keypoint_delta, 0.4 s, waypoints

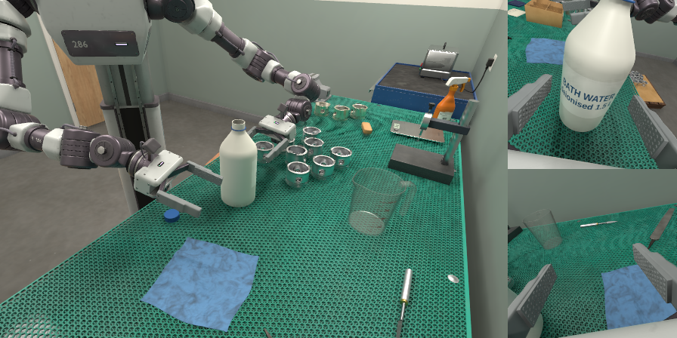R -89 370 476, 92 27 -27, -28 0 -96, 104. L 15 397 726, -63 31 -72, -75 0 66, 104. Camera 1294, 2 54 84, 100 -3 0

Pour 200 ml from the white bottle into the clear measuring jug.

R500500500 L472514469
